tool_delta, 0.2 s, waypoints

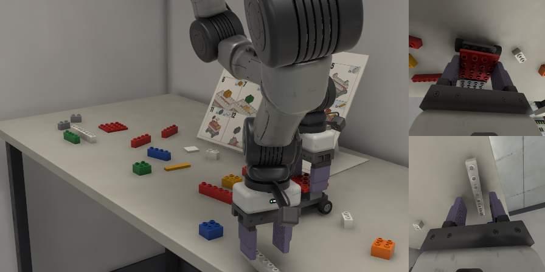R 97 443 858, 0 100 0, -92 0 -38, 48. L 200 424 1099, 1 100 0, 54 0 -84, 63. Base. Camera 488, 0 29 96, 100 0 0

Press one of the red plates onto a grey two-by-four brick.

R500500500 L500500500500500500517 B500500500
